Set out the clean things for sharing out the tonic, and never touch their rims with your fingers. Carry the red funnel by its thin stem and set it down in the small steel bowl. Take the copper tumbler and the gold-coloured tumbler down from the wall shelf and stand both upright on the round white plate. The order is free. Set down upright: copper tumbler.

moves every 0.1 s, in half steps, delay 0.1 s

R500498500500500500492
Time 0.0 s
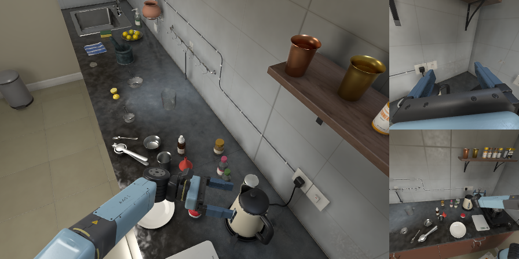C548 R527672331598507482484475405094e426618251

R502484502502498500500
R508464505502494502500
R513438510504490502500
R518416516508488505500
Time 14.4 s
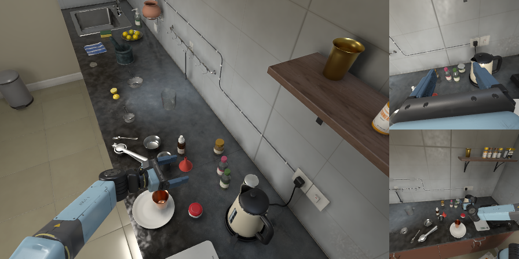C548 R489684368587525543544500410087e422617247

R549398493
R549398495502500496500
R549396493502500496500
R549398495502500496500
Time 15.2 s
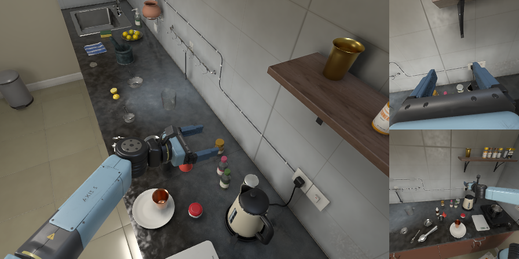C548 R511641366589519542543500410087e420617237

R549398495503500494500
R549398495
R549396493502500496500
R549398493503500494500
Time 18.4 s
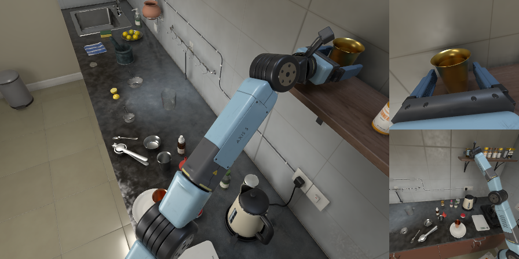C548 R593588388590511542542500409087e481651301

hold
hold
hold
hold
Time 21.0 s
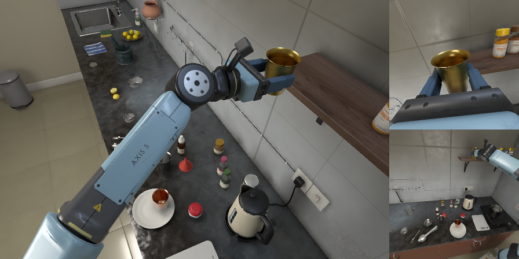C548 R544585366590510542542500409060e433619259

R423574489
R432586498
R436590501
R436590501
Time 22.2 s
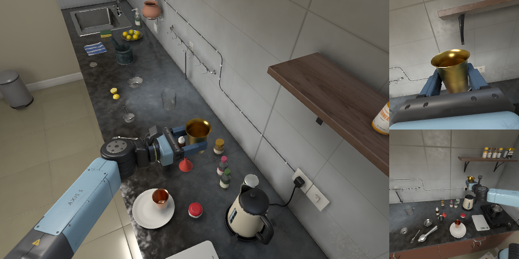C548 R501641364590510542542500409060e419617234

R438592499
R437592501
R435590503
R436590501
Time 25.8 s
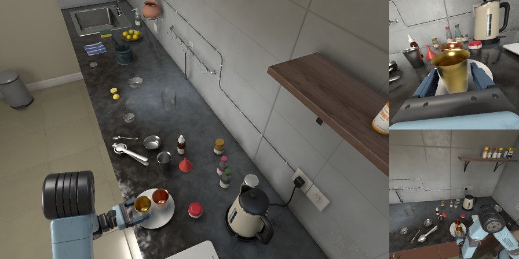C548 R447764367589510544544500410081e417650324

hold
hold
hold
R487478492
R473456487
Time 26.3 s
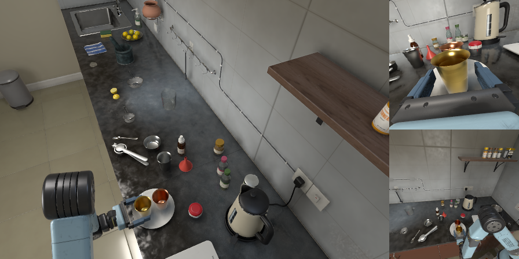C548 R447764367589510544544500410094e417650324

R462430484498500502500
R461414488498498504500
R479404504493496509500
R507408529488494517500
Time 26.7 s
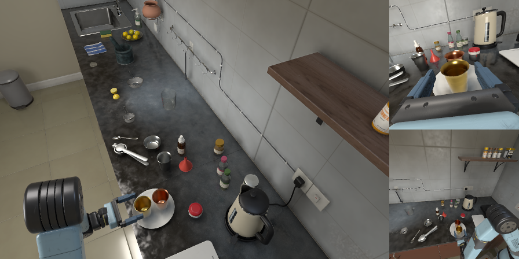C548 R440751364589512544544500410094e415640311

R531414548484492520500
R542422557481488522500
R547426562481488522500
R549428562483488524460
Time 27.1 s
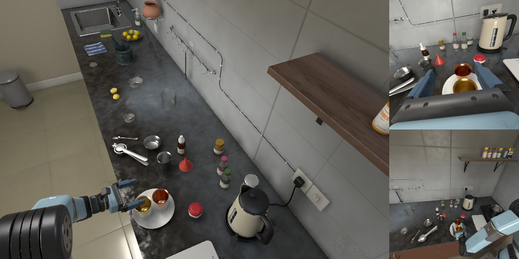C548 R445734373584529547550496413094e421626286

R551434566481488526460
R553442568479488526460
R556458573479486526460
R558472573479486528462
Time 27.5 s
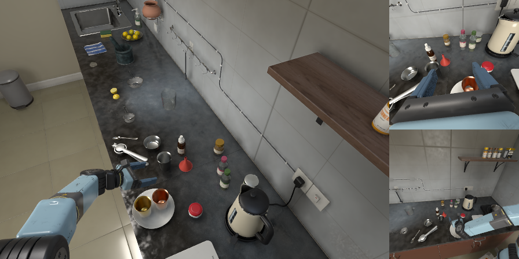C548 R456720387573550547557494418080e425622273

R558490573479486528500
R556508573477486528500
R556528571477486528500
R554544571479486528500
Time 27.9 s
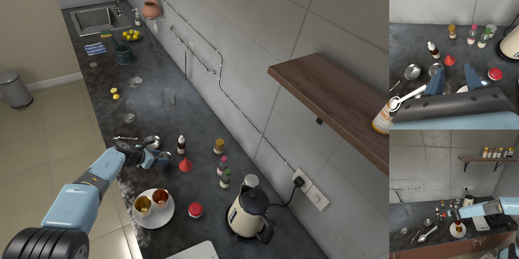C548 R468718403556571544566493426044e433624279

R555556569479486528500
R553562566479486528500
R551568562481488526500
R546574557483488522500
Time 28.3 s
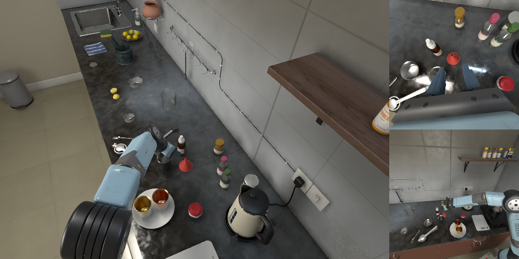C548 R479727416538585536573496432042e451634295

R537580548488492515500
R528582537493494509500
R516566522
R511544511500500502500
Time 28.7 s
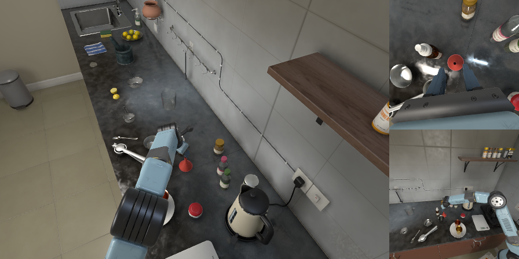C548 R488744428523593528578499438042e466649309

R500518504500500500500
R502506500
hold
hold
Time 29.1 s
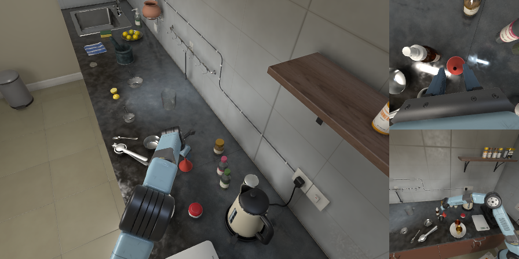C548 R490753430521594527579500438042e468652313

R500510500500500500494
R502526502
R502540502
R502540502
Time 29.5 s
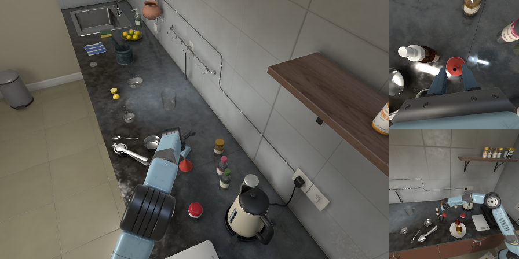C548 R490756430522594527579500438036e468654314

R502534502
R502524500
R500512500
hold
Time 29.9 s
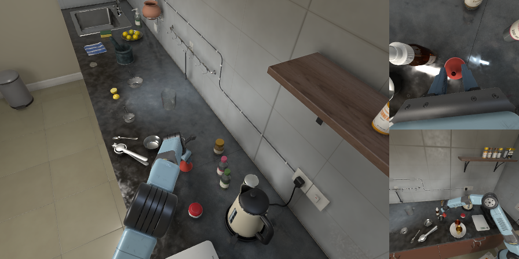C548 R491763431522594527579500438036e470657316

hold
hold
R498496500500500500475
hold
hold
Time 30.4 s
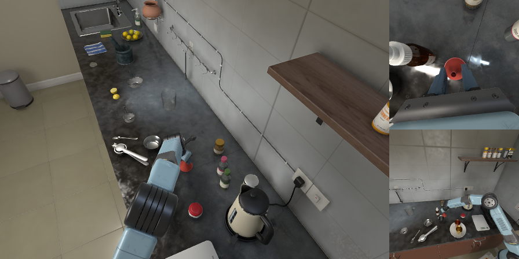C548 R491764431522594527579500438036e470657317

hold
hold
hold
R500486498
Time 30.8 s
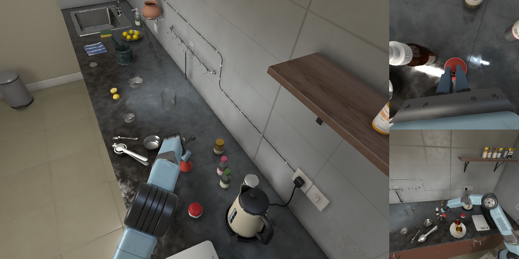C548 R491764431521594527579500438013e470657317

R500464498
R500434498
R498410500
R498396500
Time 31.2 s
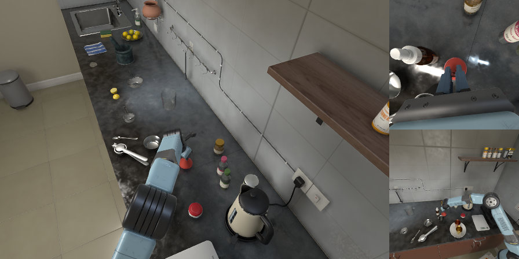C548 R491757431522594527579500439013e469655315

R498392500
R494390503
R487392509500498500500
R472398517500496500500
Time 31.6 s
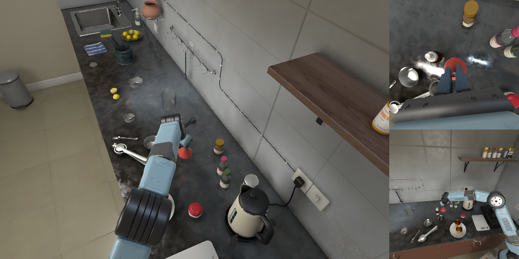C548 R490735431522594528579500438013e467649309

R454412529500494500500
R435436545500490500500
R421468556500488500500
R413490561500486500500
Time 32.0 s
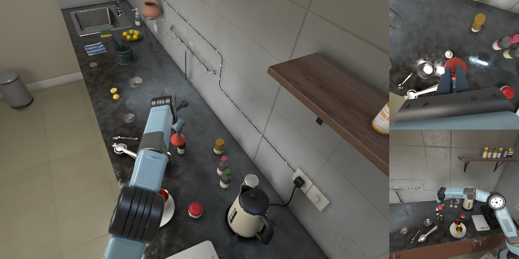C548 R479717439520594529582500443013e463648311

R410496562500486500500
R411498560500486500500
R409500562502486500500
R413512559502488500500
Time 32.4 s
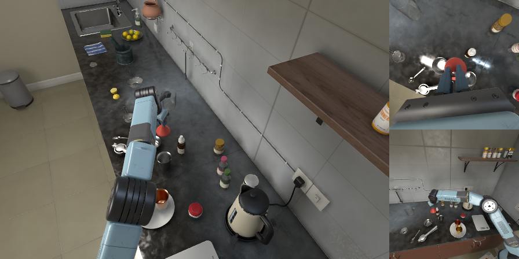C548 R463716450517594530587500451013e456655322

R424538552500490498500
R441566540500492498500
R461586526502494500500
R483594512
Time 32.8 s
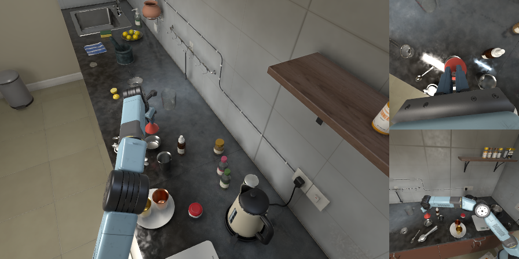C548 R446727462515594531591499458013e449664333

R494596503500498500500
R498580500
R498556498
R500532498
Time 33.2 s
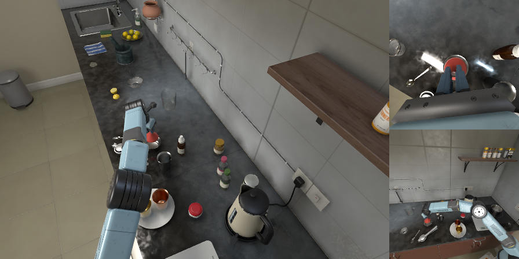C548 R444746463515594532591500459013e450669336

R500512498
hold
hold
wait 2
R498514498
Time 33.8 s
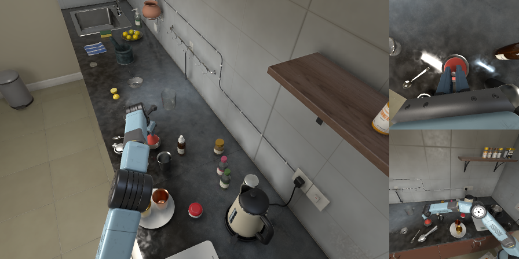C548 R445749463514594532591500459013e451670337

R498534498
R498546500
R498546500
R498540498
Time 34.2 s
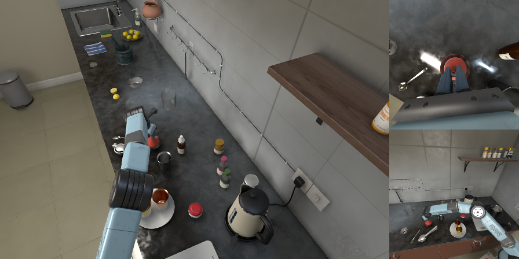C548 R444755463514594532591500459013e451671338

R500526498
R498510498
R498504500500500500521
hold
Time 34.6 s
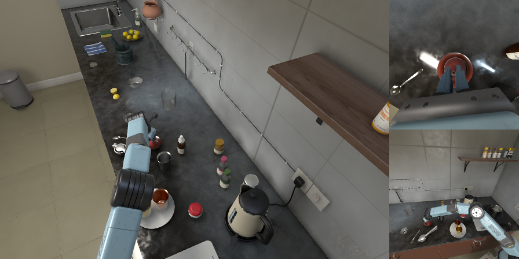C548 R444762463515594532591500459013e451673339

hold
hold
R500498498
hold
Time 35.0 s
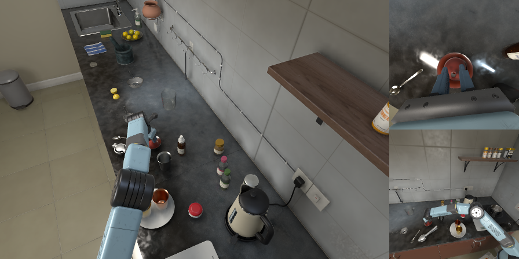C548 R444762463514594532591500459031e451674340

hold
hold
R498472500
R498442500
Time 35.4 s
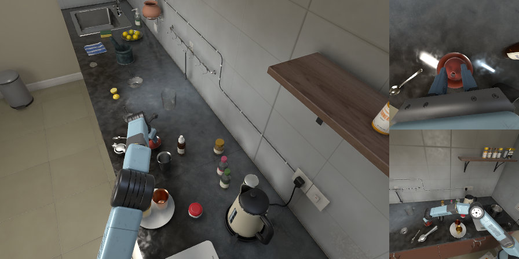C548 R444762463514594532591500459034e451673339

R498412498
R500398500500500500540
R500392500500500500540
R500396500500500500540
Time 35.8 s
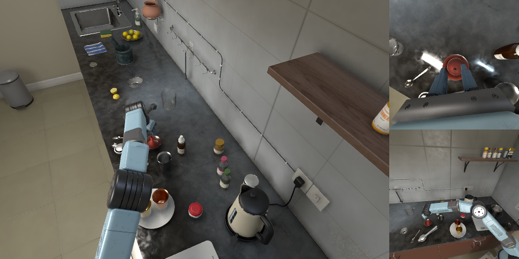C548 R444747463514594532591500459034e450669336

R498418498500500500540
R498444498500500500540
R500472500500500500533
R500488500
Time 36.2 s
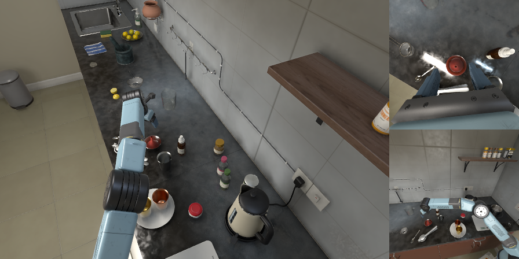C548 R444729463514594532591500459074e449665334

hold
hold
hold
hold
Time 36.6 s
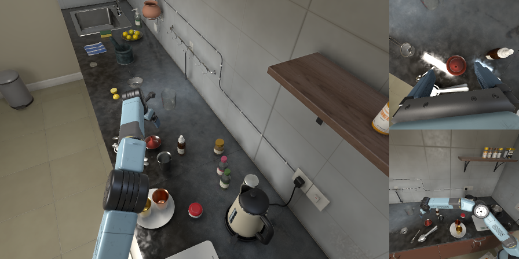C548 R444728463514594532591500460094e449665334

hold
hold
hold
hold
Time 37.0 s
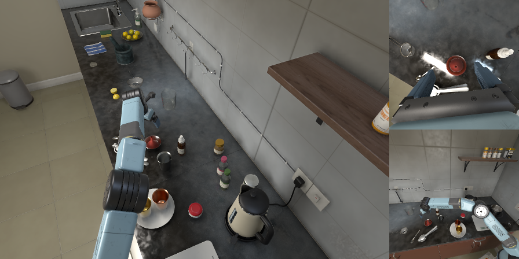C548 R444729463514594532591500460094e449665334

hold
hold
hold
hold
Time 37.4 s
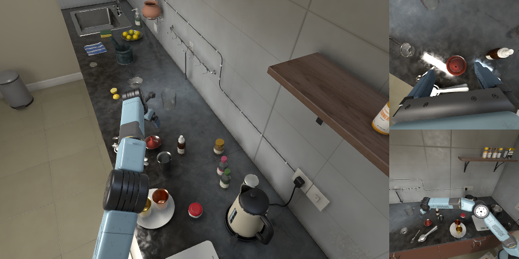C548 R444729463514594532591500460094e449665334

done
